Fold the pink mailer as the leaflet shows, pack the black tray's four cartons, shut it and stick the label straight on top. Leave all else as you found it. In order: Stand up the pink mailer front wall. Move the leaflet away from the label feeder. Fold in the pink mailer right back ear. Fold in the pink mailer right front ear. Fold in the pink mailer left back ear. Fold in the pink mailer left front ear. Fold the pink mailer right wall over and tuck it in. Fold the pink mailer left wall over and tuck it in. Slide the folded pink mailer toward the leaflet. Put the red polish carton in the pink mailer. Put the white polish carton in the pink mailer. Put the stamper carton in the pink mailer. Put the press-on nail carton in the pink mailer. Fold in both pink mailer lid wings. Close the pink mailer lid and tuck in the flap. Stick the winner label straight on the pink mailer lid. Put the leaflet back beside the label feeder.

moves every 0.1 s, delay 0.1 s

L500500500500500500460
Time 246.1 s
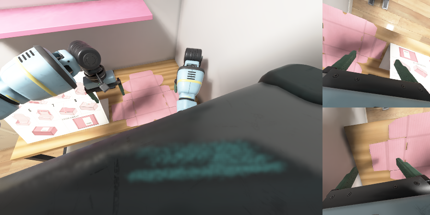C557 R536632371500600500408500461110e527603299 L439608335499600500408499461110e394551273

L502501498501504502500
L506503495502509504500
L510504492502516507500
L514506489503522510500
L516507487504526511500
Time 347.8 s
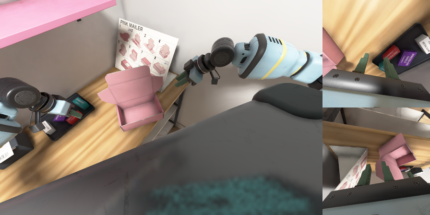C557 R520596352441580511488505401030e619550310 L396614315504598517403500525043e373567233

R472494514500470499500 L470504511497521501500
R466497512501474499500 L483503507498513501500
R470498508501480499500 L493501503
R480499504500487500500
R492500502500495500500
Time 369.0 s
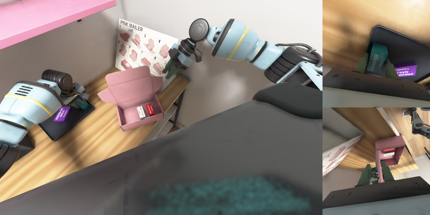C557 R505594358444581482536505407030e599555323 L385633343480597513450501413044e395571260

hold
L500500500500500500497
hold
L500500500500500500497
hold
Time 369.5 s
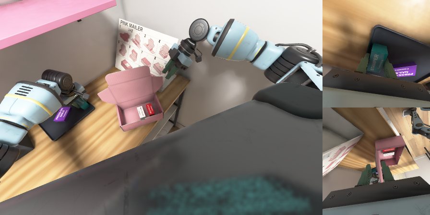C557 R505594358444581482536505407030e599555323 L385633343480597513450501413036e395571260

L500500500500500500497
hold
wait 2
L500488500
L501476499500501500500
L505466494500503500500e485486493
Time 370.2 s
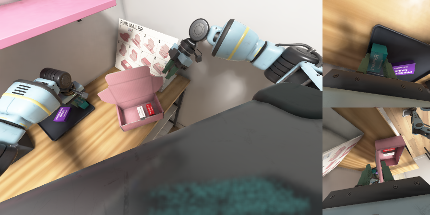C557 R505594358444581482536505407030e599555323 L385628343480597513450501414035e393569260

L510464487500506500500
L519473476500512500500
L528486465500517500500
L534492458499520500500
L538491454499523500500e479500469
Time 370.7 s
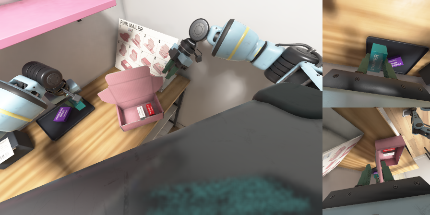C557 R505594358444581482536505407030e599555323 L398616328483597518430501429035e381567247

L542492453500524500500e482498472
L545493455500523500500e488500478
L551495467499520500500e499503495
L557496484499515500500e511506516
L562498501499509499500e523509533
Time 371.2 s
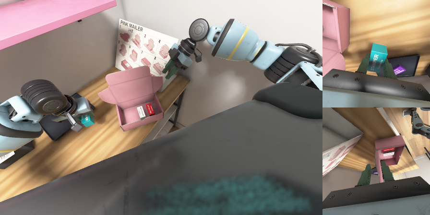C557 R505594358444581482536505407030e599555324 L424612309491597523408500461035e378568241

L561498515e533508543
L559498521
L556499521
L547499518
L535499513
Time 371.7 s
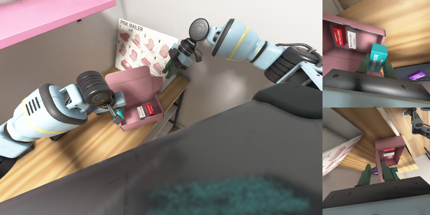C557 R505594358444581482536505407030e599555323 L455611319492597522407500463035e398571263

L520499507
hold
hold
L499500500
hold
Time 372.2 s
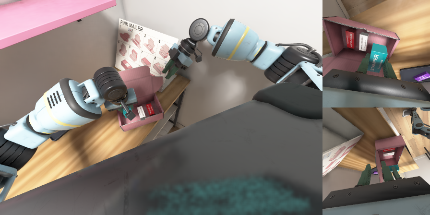C557 R505594358444581482536505407030e599555323 L460611321492597523407501463035e403571266

hold
L499509503500500500492
L498519506
L498529506e502509496
L499534504500500500504e502510495
L499533503
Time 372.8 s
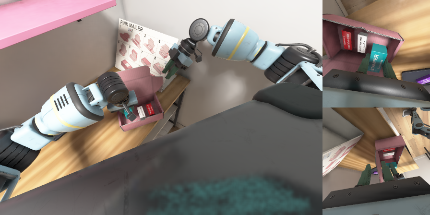C557 R505594358444581483536505407030e599555323 L460621323492597522407501463034e403575264

L499528502
L499522501
L500515501500500500511
hold
L500500499
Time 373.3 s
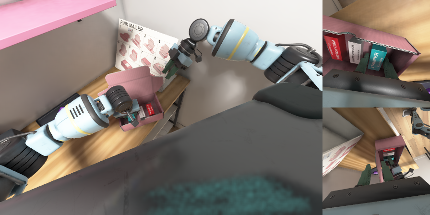C557 R505594358444581482536505407030e599555323 L459633324492597522407500463045e405580262

L501488497
L502476494
L503462492
L501455488e491481506
L485461485
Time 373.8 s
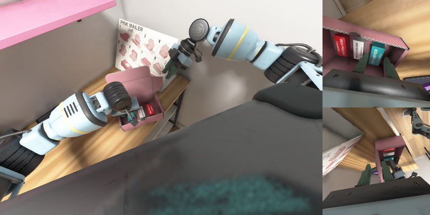C557 R505594358444581482536505407030e599555323 L460620321492597523407501463045e402574264

L467473482
L450487480500500500500
L441499480
L437504481e458492453
L437504485499501500524e464488454
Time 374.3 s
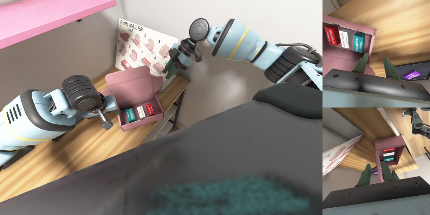C557 R505594358444581482536505407030e599554323 L437611310492597523407501463045e382569246

L437505493499504500500e471488458
L436506501498506500500e478488466
L438506511497508500500
L439506519497510500500
L439506522497511500500
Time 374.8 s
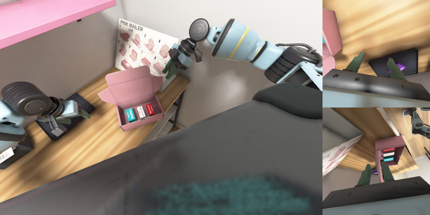C557 R505594358444581482536505407030e599554323 L402614311495598520404500473069e371563231

L440506523497511500500
L443506523498511500500
L447506521498510500500
L458505517498508500500
L472503512498506500500
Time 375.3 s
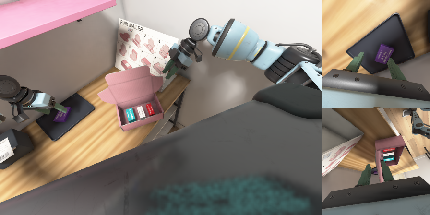C557 R505594358444581483536505407030e599554323 L370617322500599515400501493069e374561238

L486502506499503501500
L497501502
hold
hold
hold
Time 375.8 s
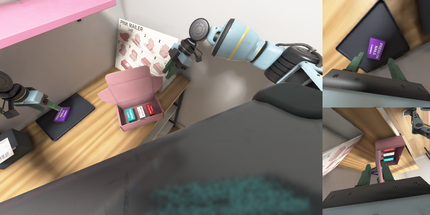C557 R505594358444581482536505407030e599554323 L365618324500599514400501497069e375561241

hold
L502511502
L503523505
L503528505e507508507
L501528504
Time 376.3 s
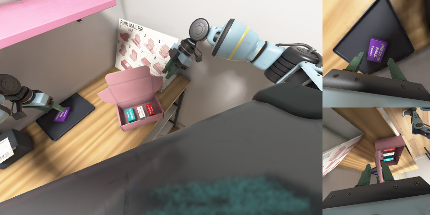C557 R505594358444581482536505407030e599554323 L366626326500599513400501496069e377564243

L501525504
L500523503
L500513502
hold
hold
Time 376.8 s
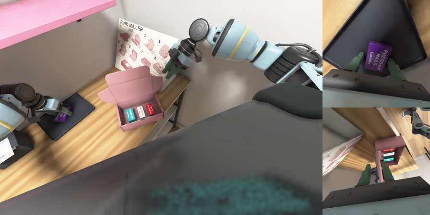C557 R505594358444581482536505407030e599555323 L366635327500599514400500497069e380567245

L500500500500500500497
hold
hold
L500500500500500500497
hold
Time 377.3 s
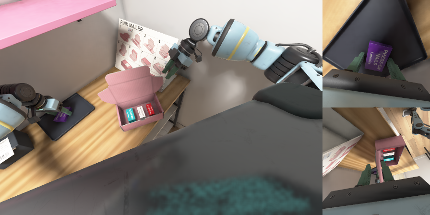C557 R505594358444581482536505407030e599555323 L366635327500599514400500497063e380567246

L500500500500500500497
hold
L500500500500500500497
hold
L500500500500500500497
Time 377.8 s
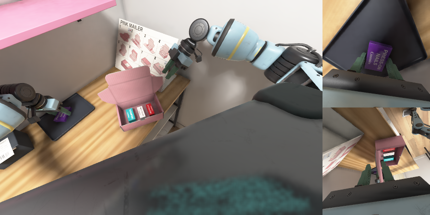C557 R505594358444581482536505407030e599555323 L366635327500599514400500497057e380567246

hold
L500500500500500500497
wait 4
L500488500
L501476500
L507466497500499500500
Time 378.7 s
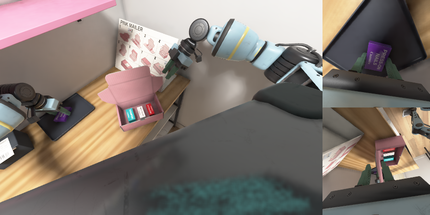C557 R505594358444581482536505407030e599555323 L366632327500599514400500497054e379565245

L516464492500497500500
L532472485500494500500
L547485479500491500500e489497480
L555492475499490500500e492500483
L557493474499489499500e495503489
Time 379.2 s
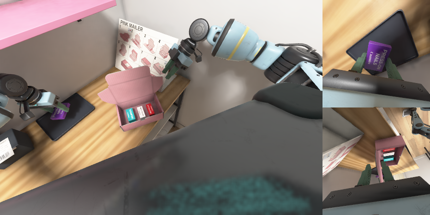C557 R505594358444581482536505407030e599555323 L383618320498599514401500486054e373563236

L558495474499489499500e499506494
L559494475500489499500e502506500
L561494482500490499500
L562497490499492499500
L563497502499495499500
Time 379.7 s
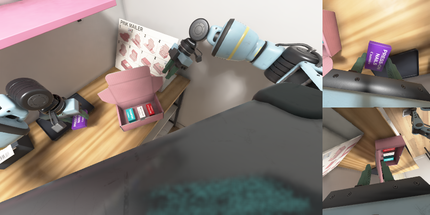C557 R505594358444581482536505407030e599555323 L415614308496599514406500467054e376567239

L562498512
L561498519e536506544
L560499522e540503544
L559499522e544502541
L559499522e547501537
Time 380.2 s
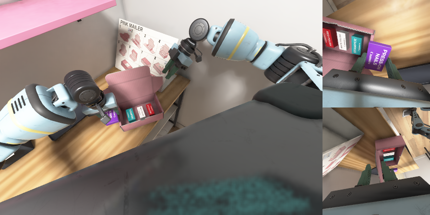C557 R505594358444581482536505407030e599555323 L449613316496599513407500464054e396570262

L558499522e549499533
L555500521e549498528
L544499517e540497520
L530499511
L515500506
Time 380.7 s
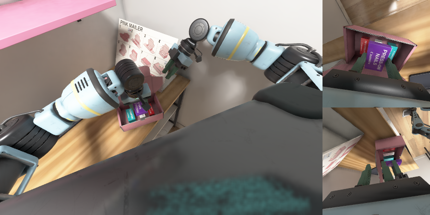C557 R505594358444581482536505407030e599555323 L477613327495599513407500464054e419569275

L504500502
hold
hold
hold
L498510503500499500493
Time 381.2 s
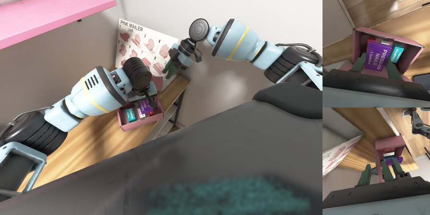C557 R505594358444581482536505407030e599555323 L479613328496599513407501464054e421569276

L496520506
L497526507
L498527506
L499524503
L500516501500501500511
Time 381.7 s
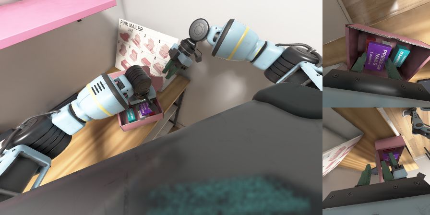C557 R505594358444581482536505407030e599555323 L478625331495599513407500463053e422574274

L500508500
hold
hold
L500498500
L500489498
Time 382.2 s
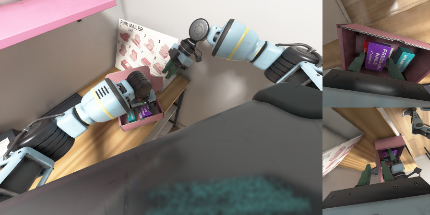C557 R505594358444581482536505407030e599555323 L478628331495599513407500464064e423575274

L500477496e494489504
L497465493e489484504
L490460489e484484501
L474470483e471490492
L459487478
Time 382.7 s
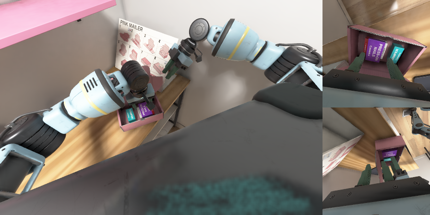C557 R505594358444581482536505407030e599554323 L475612327496599513407501464064e414568273

L452496476
L452498477500501500466
L453497479502506500500
R500498499 L457497482504513499500e457495464
R496492497502499502500 L467497489507521498500e463493465
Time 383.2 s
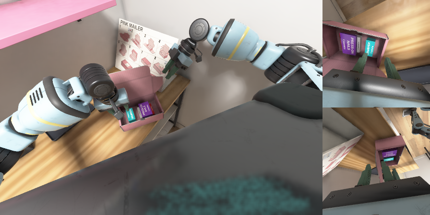C557 R505594358444581482536505407030e599554323 L449609315497599516405502470035e390569256

R492485494504499505500 L478498496509526497500
R488476490506499507500 L484498500509528497500
R484468487507499509500 L485498500509528497500
R481464485508499511500e507491498 L484497500510528497500
R482465486508499510500 L485498500510529497500
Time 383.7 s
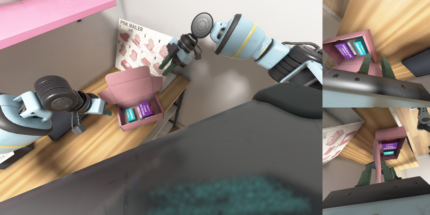C557 R499581353434575489536519409030e602552322 L438608313515595529403509521030e376567240

R486472489506499508500 L485498500510529497500
R490480492504500506500 L485497501510528497500
R495491496502500503500 L485498501509528497500
R498497499 L485498500510529497500
L484498500510529497500
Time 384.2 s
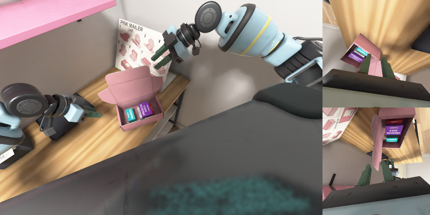C557 R493570349427568495534531411030e603550322 L429607313538587531428506570030e371566228

L485498503509527498500e498498496
L488495517508523498500e504498513
L492493532506517498500
L496494534503509499500
L499495527
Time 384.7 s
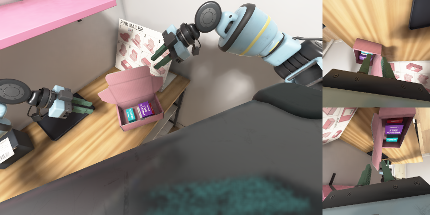C557 R493570349427568495534531411030e603550322 L423604322554581524463497593030e374566236

L499497515
L499499505501500501500
L500500500
hold
hold
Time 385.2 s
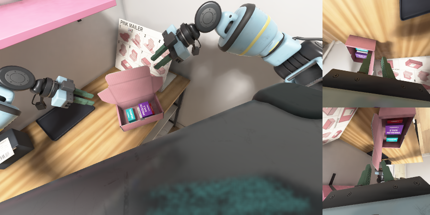C557 R493570349427568495534531411030e603550322 L423603328553581524464496593030e376565240

R494505500 L507502501
R488511500 L515503503
R484515499499499500500 L520504506
R483516499498499500500 L521504508501499500500
R484515499497500499500 L520504508
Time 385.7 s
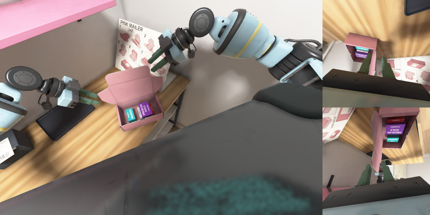C557 R488575348427568494535530411030e598553324 L429604329553581524464496593030e379567243

R487513499498500499493 L516504506500500500493
R492507500499500499500 L509502504
R497503499499500500493 L503500501500500500493
R500500500500501500500
R501500500500500500493 L500500500500500500493
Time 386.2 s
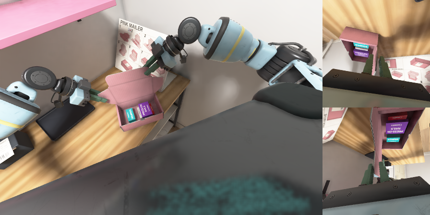C557 R483580348427568492535526410017e594555325 L435605332553581525463496593017e381568246

R500499500500500500500
R500500500500500500497 L500500500500500500496
hold
R500499500500500500497 L500500500500500500497
hold
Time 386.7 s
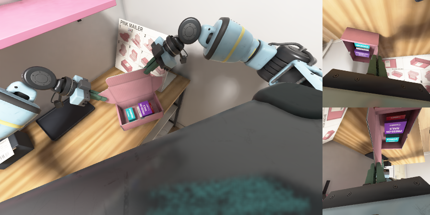C557 R483580348428568491535526410003e594555326 L435605332553581525463495593003e381568246

R500500500502501501500
R502501497507501503500 L500500499500500500504
R503502494513500505500
R504504491520500508504e523501489
R505505489525500510500
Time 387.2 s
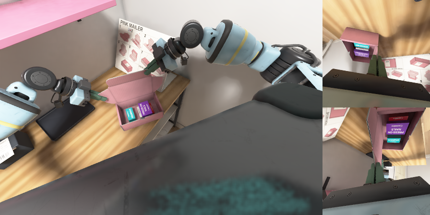C557 R484580346424565501534540415002e600555323 L435606332553581526463494593002e380568245

R505506490527500510500
R504507492527500510500 L500500500499500500500
R503508493526499510500
R502508494526499510500
R502508494526499510500
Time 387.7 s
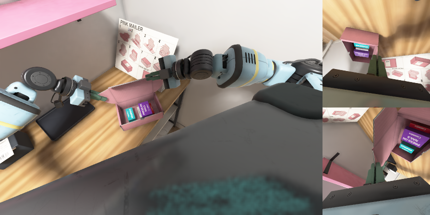C557 R486583342413541529520582446002e610565313 L435605331553581526464494593002e380568245

R502508495525499510500
R500508496525499510500
R500509497527499510500
R500509498527499510500
R499509499528499511500 L500500500500499499500
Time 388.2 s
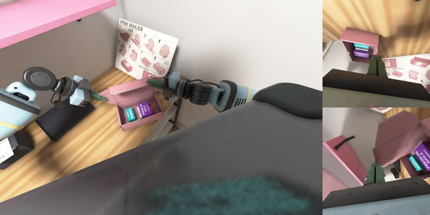C557 R486587340409506541503600492002e611589296 L435605331552581526464494593002e380568245

R499509500528499511500
R499510501528500511500 L500500499500500499500
R500509502524500509500
R500508502518501507500e466525470 Le499497500
R500505501511501505500e478513484
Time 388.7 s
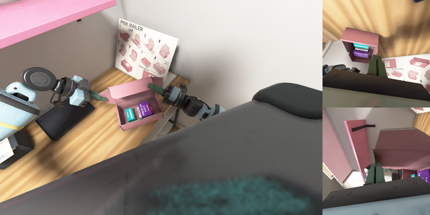C557 R486592340410471533485591539002e593614272 L435605331552582526463494593002e380567245

R500502501505501503500
hold
hold
R501500500500501500533
hold
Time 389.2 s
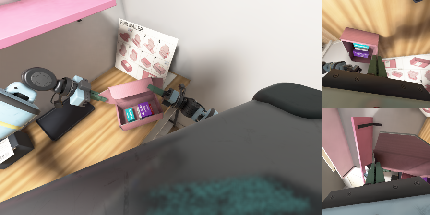C557 R486593341412466532482587546002e591615271 L435606331552582526463494593002e380567245

hold
hold
hold
hold
R500500500499500500500
